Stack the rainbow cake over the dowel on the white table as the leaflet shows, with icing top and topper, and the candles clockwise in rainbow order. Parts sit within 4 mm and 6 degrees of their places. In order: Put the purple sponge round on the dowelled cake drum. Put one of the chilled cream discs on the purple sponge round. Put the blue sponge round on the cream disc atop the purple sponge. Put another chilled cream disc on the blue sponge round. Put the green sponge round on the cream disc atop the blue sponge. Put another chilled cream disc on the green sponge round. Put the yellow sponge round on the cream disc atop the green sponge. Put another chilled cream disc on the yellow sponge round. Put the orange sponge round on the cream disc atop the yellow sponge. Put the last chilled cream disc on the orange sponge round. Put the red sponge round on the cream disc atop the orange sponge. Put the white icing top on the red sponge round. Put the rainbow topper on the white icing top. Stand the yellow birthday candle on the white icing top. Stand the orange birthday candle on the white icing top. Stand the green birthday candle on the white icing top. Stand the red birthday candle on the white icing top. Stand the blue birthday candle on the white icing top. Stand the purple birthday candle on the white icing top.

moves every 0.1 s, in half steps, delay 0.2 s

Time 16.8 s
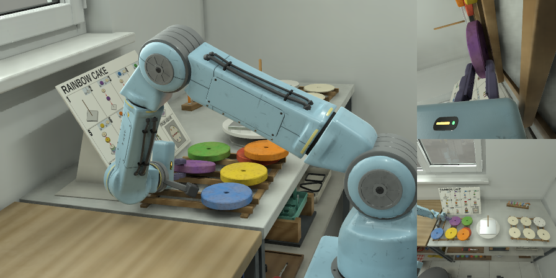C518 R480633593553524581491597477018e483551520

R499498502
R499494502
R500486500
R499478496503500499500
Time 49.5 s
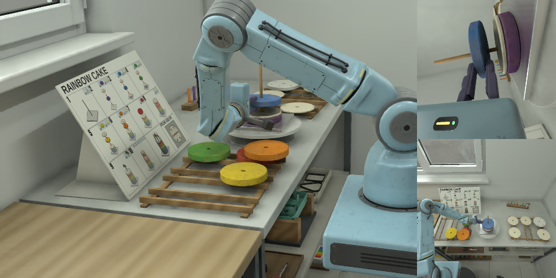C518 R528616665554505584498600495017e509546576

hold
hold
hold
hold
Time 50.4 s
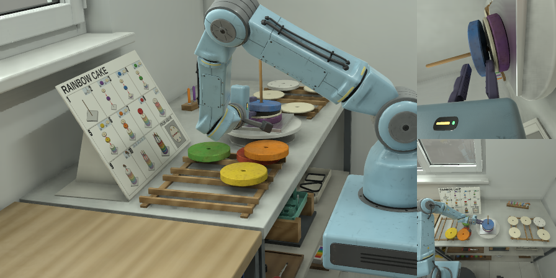C518 R527618663553519583490598484028e514539578

R477478464481500512492
R472468477472496511500
R474458497464492510500
R477448517460486511500
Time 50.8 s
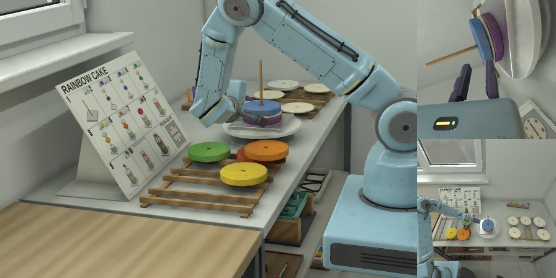C518 R521614655549538578481592466020e523528576

R478440537459480513500
R484432560463474514500
R495430579471470515500
R511434593483464517500
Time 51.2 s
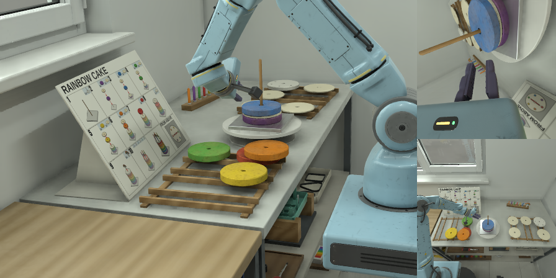C518 R516601663534564569480576438020e541514583

R524444603492462521500
R542456607501460522500
R555474605508460520500
R566494594511462517500
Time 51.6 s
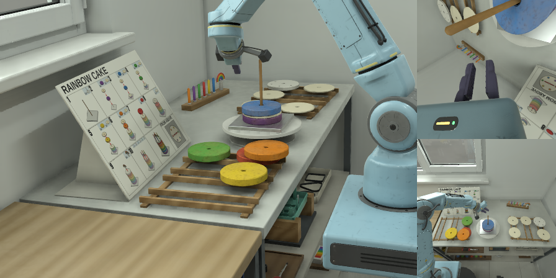C518 R521589685505572569489569428020e558508593

R576510585510462512500
R581528570507458509500
R581542557502458507500e541518562
R585556546497456503500
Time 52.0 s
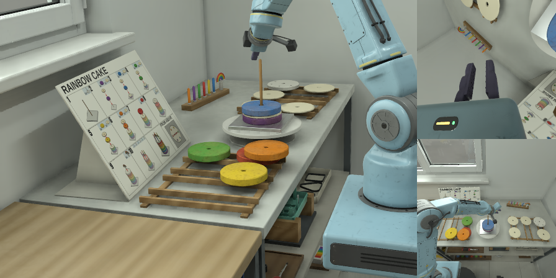C518 R537590703477566571504574433020e568509603

R588568534493452502500
R590576526491450501500
R594580523489450500500
R597582520495452502500
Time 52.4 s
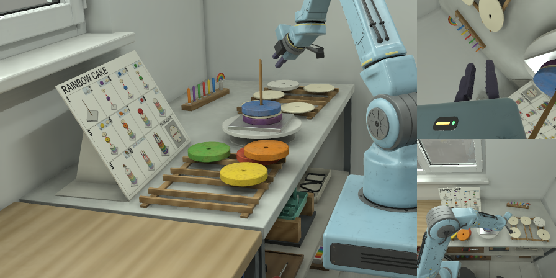C518 R553601711456567559523572435020e579516619

R598580517504456506500
R589574513513462511500
R578568509521468514500
R561558507526474516500
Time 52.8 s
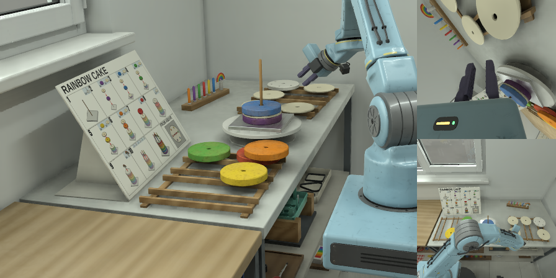C518 R574617715437566541543573447020e596530637

R545548506530480517500
R523534506527486514500
R508526507522490510500
R500514506512494507500
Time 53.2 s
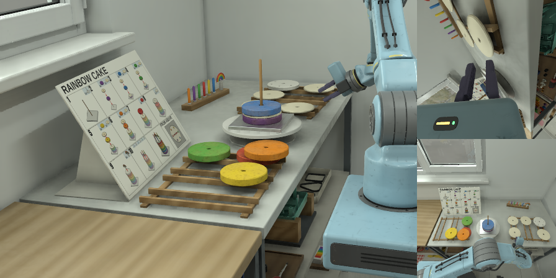C518 R586629717423550540542586471020e610543645

R497506501
hold
R500500500500500500500
hold
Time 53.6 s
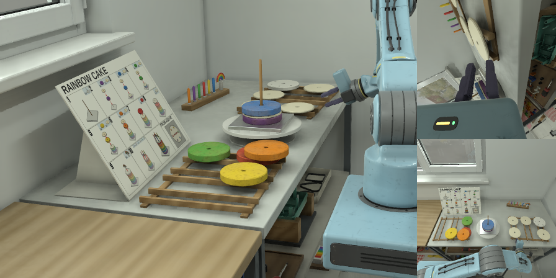C518 R586632718420544541539590480020e613546647

R492508505
R479518511
R469522516
R466520517
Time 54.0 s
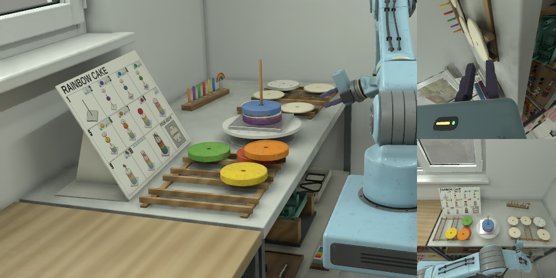C518 R584633719420544541539590480020e612548648

R469514516
R474506514
R474498512
R472500513
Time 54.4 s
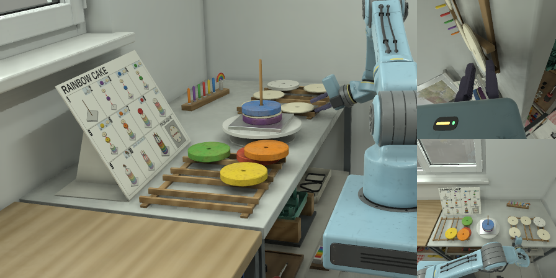C518 R576636723420544540539590480020e608551650

R474500512
R477500511
R487506506
R499514502
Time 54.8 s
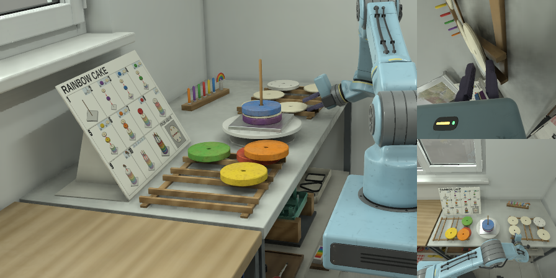C518 R571636725420544540539590480020e605552651

R497514503
R484510509
R479506510
R487504506
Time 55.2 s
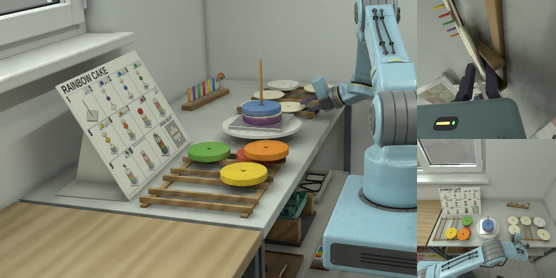C518 R569639726420544540539590480020e604555652

R495496502504500508500
R497490501509500516500
R500486500511500521500
R500484500513500524500
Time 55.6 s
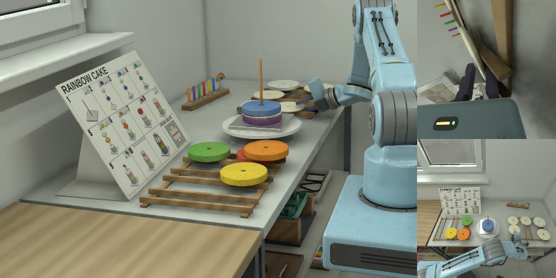C518 R567638727417536542532593484020e605556653

R499484502513500524500
R497486501513500524500
R500490500509500516500
R500496500
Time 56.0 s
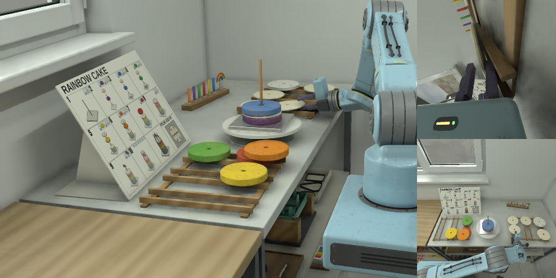C518 R567635727412519544517598492020e612561654

hold
R500500500500500500492
hold
R500500500
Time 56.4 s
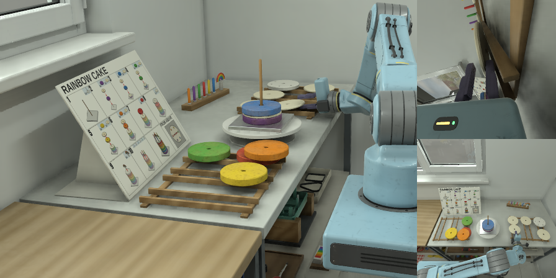C518 R567634727412516545515599494015e613562654

hold
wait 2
R500500500500500500496
hold
R500498500
